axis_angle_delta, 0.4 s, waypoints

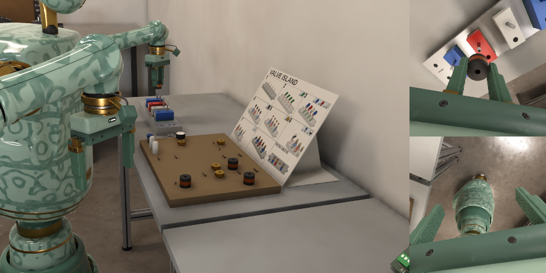R 311 -340 182, 0 0 -100, -50 -86 0, 110. L 244 662 125, 1 -1 -100, -46 -89 1, 30. Base. Camera 531 -1057 520, -5 94 -34, 100 6 3

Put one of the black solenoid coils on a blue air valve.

right position: 0.0 0.0 0.0
left position: -1.3 5.4 -1.0; rotation: 0.04 0.01 1.00 18.6; gripper: 0.0
base: 0.0 0.0 0.0
